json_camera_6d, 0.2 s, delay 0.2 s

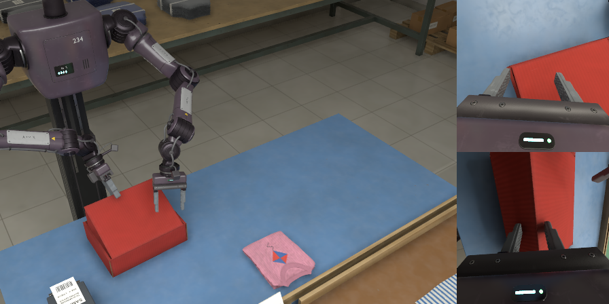R -410 152 1794, 47 85 24, 47 -1 -88, 39. L -204 191 1723, -3 96 27, -96 5 -27, 78. Base. Camera 1350, -1 -80 -60
{"right": {"position": [-0.410, 0.152, 1.794], "rotation": [0.746, -0.529, 0.404, 0.471, -0.008, -0.882], "gripper": 0.039}, "left": {"position": [-0.204, 0.191, 1.723], "rotation": [0.269, 0.265, -0.926, -0.963, 0.048, -0.266], "gripper": 0.078}, "base": [0.000, 0.000, 0.000]}

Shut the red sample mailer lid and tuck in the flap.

{"right": {"position": [-0.410, 0.153, 1.794], "rotation": [0.746, -0.528, 0.405, 0.471, -0.009, -0.882], "gripper": 0.039}, "left": {"position": [-0.228, 0.242, 1.691], "rotation": [0.475, 0.267, -0.838, -0.879, 0.171, -0.444], "gripper": 0.078}, "base": [0.000, 0.000, 0.000]}
